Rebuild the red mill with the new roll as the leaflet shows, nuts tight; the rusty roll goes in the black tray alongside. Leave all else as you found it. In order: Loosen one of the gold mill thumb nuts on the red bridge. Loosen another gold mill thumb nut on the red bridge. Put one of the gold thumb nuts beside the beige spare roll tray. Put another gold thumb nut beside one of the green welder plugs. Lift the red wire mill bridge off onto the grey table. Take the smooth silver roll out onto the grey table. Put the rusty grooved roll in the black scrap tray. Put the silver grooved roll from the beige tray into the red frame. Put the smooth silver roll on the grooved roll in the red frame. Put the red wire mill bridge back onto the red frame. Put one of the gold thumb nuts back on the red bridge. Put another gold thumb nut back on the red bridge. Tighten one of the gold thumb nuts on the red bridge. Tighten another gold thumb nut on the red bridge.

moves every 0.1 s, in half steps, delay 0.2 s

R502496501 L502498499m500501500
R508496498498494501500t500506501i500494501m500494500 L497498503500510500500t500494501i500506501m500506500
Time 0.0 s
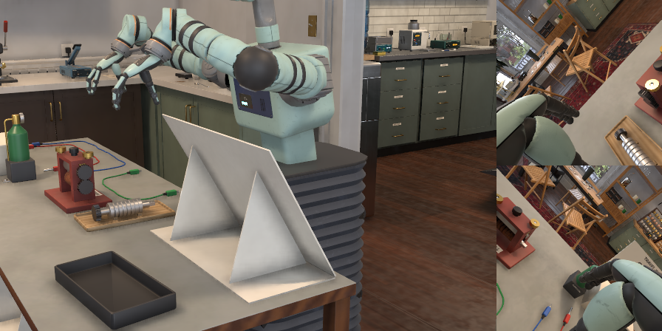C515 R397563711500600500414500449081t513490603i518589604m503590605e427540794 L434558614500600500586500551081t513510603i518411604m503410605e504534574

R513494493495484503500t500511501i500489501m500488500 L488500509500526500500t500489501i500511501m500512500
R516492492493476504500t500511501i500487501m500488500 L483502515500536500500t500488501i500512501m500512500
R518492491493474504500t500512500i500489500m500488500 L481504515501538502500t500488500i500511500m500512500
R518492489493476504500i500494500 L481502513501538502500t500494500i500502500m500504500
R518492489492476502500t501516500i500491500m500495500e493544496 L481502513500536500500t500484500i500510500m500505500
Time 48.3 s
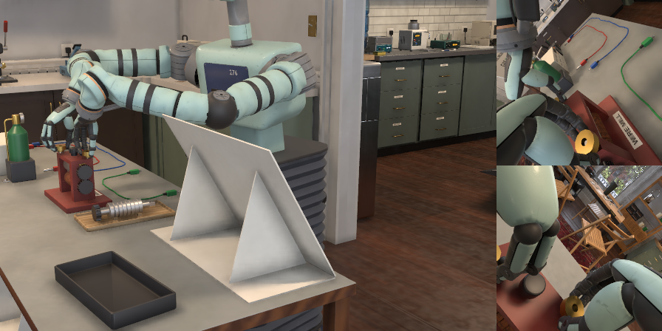C515 R377592650500600501429501430021t513522604i517556606m503556604e373548739 L398592634501600499573498432023t512479604i518443605m504444605e481564615

R493500498498392501500 L494500500502392501500
R493500498498392499500t501521493 L494500500500392500500
R495500497499392498500t500520493i498485495m500495499 L494500500500392500500
R495500497499392498500 L494500500500392500500
R495500497499390498500t500518494i498487496m500496499 L493500498500390500500
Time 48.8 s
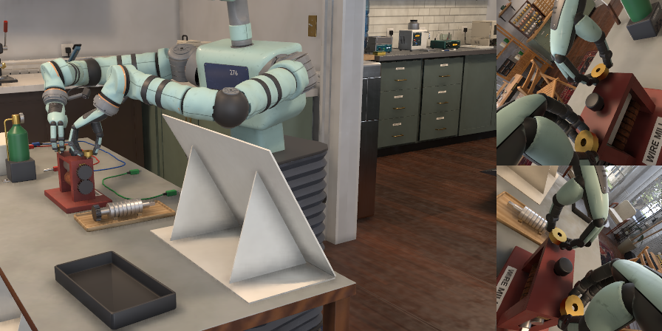C515 R376592650499600501522501402020t514523604i519556605m504555604e372556744 L398592634501600500596499527020t512477604i519444605m503445604e485560611

R497500497500390500500t500516495i499488496m500497498 L493500498499390498500
R497500497500398500500t499514496i499489497m500497499 L493500498498400499500
R497500497500438500500t499513496m500498499 L494500500498438499500
R499500496500478500500t499514496i499488496m500497499 L496500499498476499500
Rt499515496i499487496 Lt506479493i498513496
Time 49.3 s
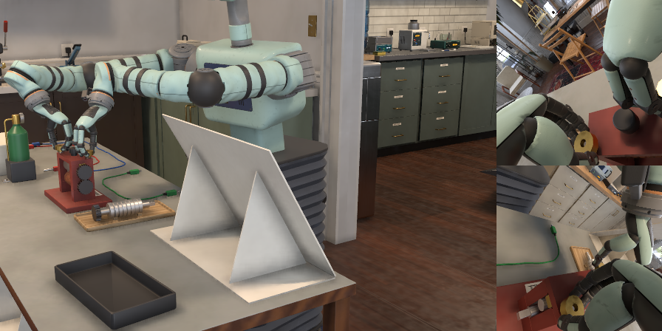C515 R376592650499600500591500458020t514523604i518556606m503555604e380556721 L398592634500600501537499593020t511478604i519445605m503445604e470550624

R497500497t499516495
Rt499518494i499487496m501496499
Rt499514496i500490497m501497499 L496500499502502499500t504484496i500510497m501504499
R497500497502504499500t500505499i500496499m500499500 L494500500502506499500t500495499i500504499m500501500
R497500497502518499500t500499500i500501500m499501500 L494502500500518500500t499501500i501500500m500499500
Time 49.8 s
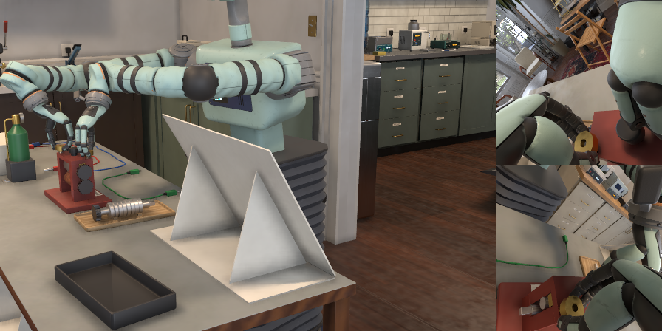C515 R376592650500600499597500475021t514522604i518556605m503555604e381555718 L398592634500600500519500598020t512478604i517444605m503445604e468548626

R495500497500554500500t500499500i499501500m499502500 L494502500499554498500t499501500i500499500m500499500
R496502499500588500500t500499500i499502500m500503500 L496502501499588498500t499501500i500498500m500498500
R496502501500604500500t500498500i500502500m500503500 L498502501500604500500t499501500i500497500m500498500
R496500501498608501500t500497500i500503500m500503500 L498502501502608499500t499502500i500497500m500497500
R496500501498608499500 L498502499502610499500
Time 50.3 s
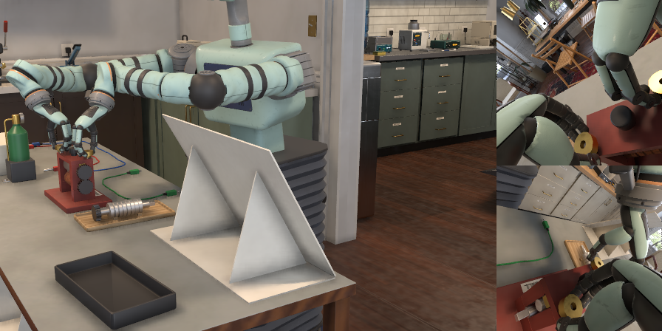C515 R376592650499600501580502441025t514520605i518558606m503557605e377558729 L398592634501600500555499584025t512481604i518443605m503444605e474553619

R498502501498608499500t499498500m500502500 L498502499501610502500
R498502501498608499500 L498502499502610501500t501501500m500498500
R498500501498608499500t499500500m501501501 L497502497502608499500i500499500
R496500501498608501500 L496500499502608501500m501499500
R496500501498608501500 L496502499502608501500t501500500m501499500
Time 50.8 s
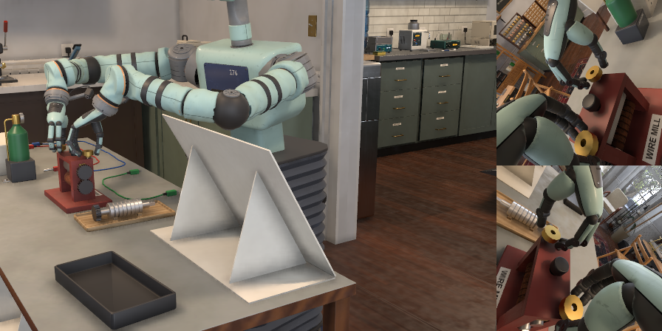C515 R376592650500600502491502400031t514517605i518561606m503560605e372552746 L398592634501600499600499496030t511482604i518440605m503440605e487562611

R498500501500610500500 L496502499502608499500
R498500499501600502500 L496500499500600500500
R496500499501562504500 L496500501500564500500
hold
R498500501502504499500
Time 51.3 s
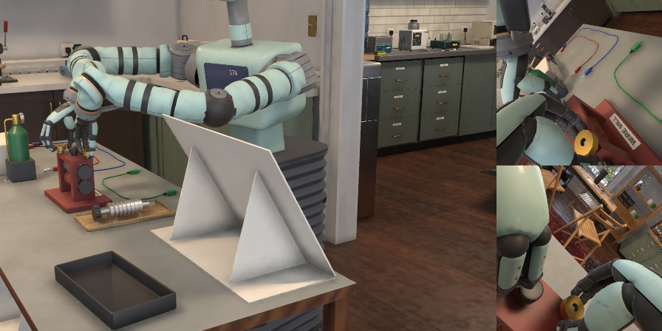C515 R377592650502600500416501446031t513517605i518561606m504561606e374544734 L398592634501600500558500419031t512483604i518439605m504439605e476561619

hold
L495502497500500500500
hold
hold
R496502501500498500500t500503500i500496500m500497500 L496500501500498500500t500497500i500502500m500502500
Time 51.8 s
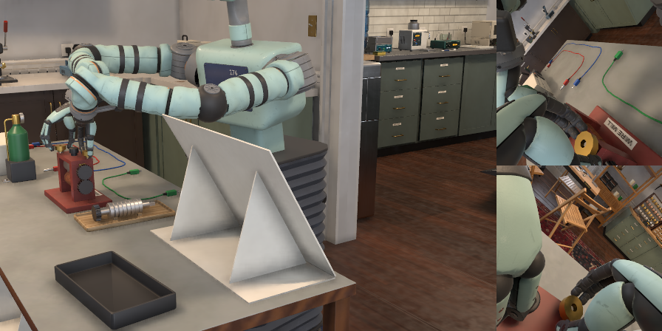C515 R376592650500600500407500463031t513517605i518561606m504561606e375543731 L398592634500600500542500409031t513483604i518439605m504439605e474560622

R496502501500496500500t500506500i500494500m500494500 L494500502500496500500t500495500i500505500m500505500
R496502501500494500500 L494500500500494500500
R496502501500484500500t500504499i500497499m500498499 L496500499499484498500t500498500i500502500m500502500
R496502501500450500500t500510498i500493498m500498499 L496502499498448499500t501494499i500502499
R496502499499412498500t501518495i499488496m500496498 L494502500498412501500t502486496i500508498m500502499
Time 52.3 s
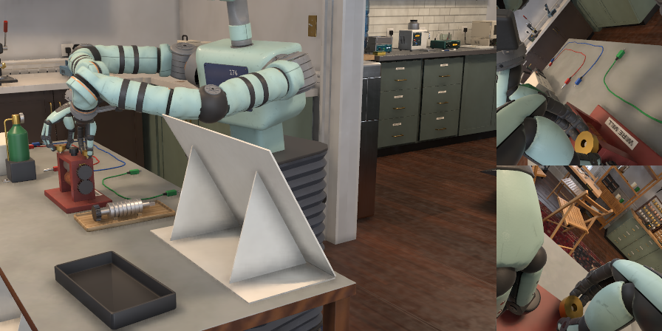C515 R376592650500600500408500460024t513520605i518557606m504556606e375543732 L398592634500600500544500410025t513480605i518443605m504443605e474560621

R496500499499394498500t501523492i499485495m500494497 L496500499501396502500t503478493i499514496m500506498
R496500501500392500500 L496500501502394501500e553502459
R494502500498392499500t501522492i500484495m500492497 L494500502502392501500t502479493i499515495m500506498
R494500500498392499500 L494500500502392499500m500506498
R493500498499392498500i499484495m501493498 L494500500502392499500
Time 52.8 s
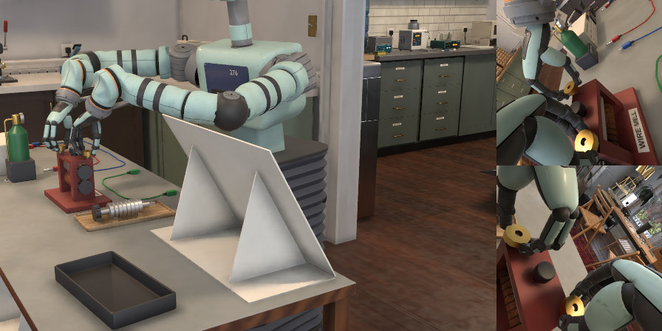C515 R377592650500600502462501408020t514523604i517556605m503556604e372550745 L398592634501600499594499467021t512477604i518444605m503444605e486563611

R495500497499390498500 L494500500500392500500
R497500497499390498500t500520493i498485495 L493500498500392500500t505478492
R497500497499390498500t499518494i499486496m500495498 L493500498500390500500
R497500497499392498500t499517495i499487497m500495499 L493500498498390499500
R497500497500398500500t499515496i500488497 L493500498497398497500
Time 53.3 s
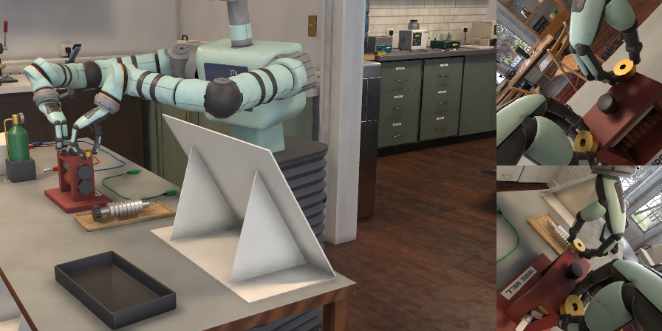C515 R376592650499600501559501419020t514523604i518556605m503555605e374557737 L398592634500600502578499563020t511477604i519445605m503445604e480555614

R497500497500436500500t499514496i500489497m501496499 L493498498498438499500
Rt499511497i500491497m501497499 L495498497498478499500
R497502497501496502500t499508498i499493498m501498499
Rt499506499i499495499m500499500
Lt506478493
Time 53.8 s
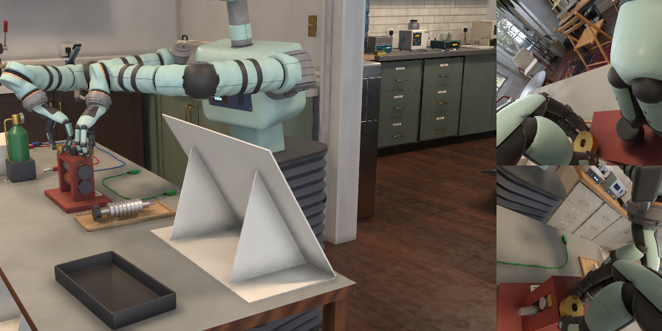C515 R376592650500600500597500475021t513522605i519556606m504555605e381555718 L398592634499600500520500598020t511477604i519445605m503445604e468547626

Ri499495499 Lt505484495i499510497m501504499
R498502499500506500500t500502499i500498499m500499499 L494500500501506498500t501494499i499503499m500501500
R496502499500516500500t500500499i500501500m500501500 L494500500501518498500t499500500i500499500m500499500
R495502497501548498500t500499500 L496502499501552498500t499501500i500499500m500499500
R496502499501582498500t500499500i500502500m500502500 L496502499500586500500t500501500i500499500m500498500
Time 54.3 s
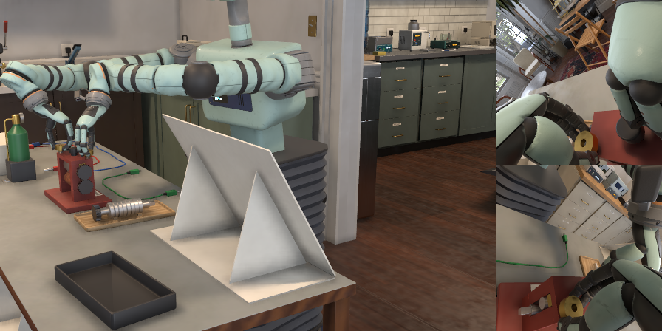C515 R376592650499600500596501473023t513521605i518556606m503555605e381555719 L398592634499600500521500598021t512478604i518444605m503444605e469547626

R496500501500596500500t500498500i500502500m500503500e467502595 L496502501500602500500t500501500i500498500m500498500
R496500501498600501500t500497500i500504500m500504500 L498500501500606500500t500502500i500497500m500497500
R496502501498600499500 L499500498500606500500t500502499i500498500
R496502501498598499500i500502500m500502500 L498502499500606500500
R496502501498598499500 L497502497502606499500t500501500m500499500
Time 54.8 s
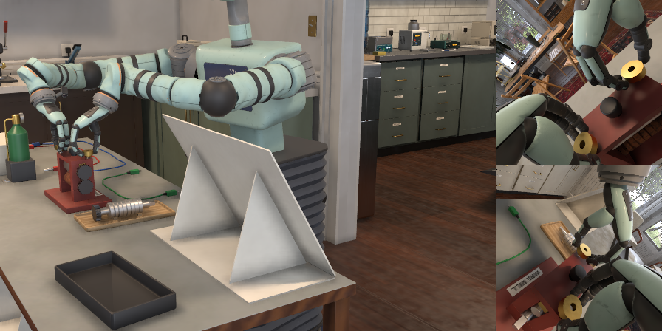C515 R376591650499600502555502417029t513518605i518560606m503559605e374556738 L398591635500600500582500557027t511481605i518442605m503441605e481556614

R496502501498592499500t500501500i499499500m500501500 L497502497502598499500t501501500i500499500
R496500501498556499500 L495500497502560501500m500499500
R496500501498520501500 L494500500502522501500
R496502501 Li499499500
hold
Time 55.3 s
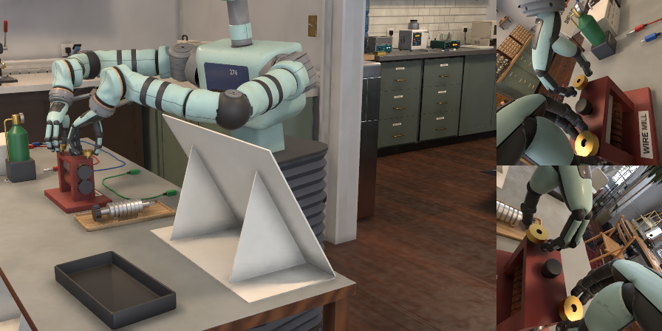C515 R376591650500600500478500402031t513517605i518561606m503561605e372549746 L398591634500600500597500475031t512483604i518440605m503440605e487562610

hold
L498502499
L499502498
hold
L498500501
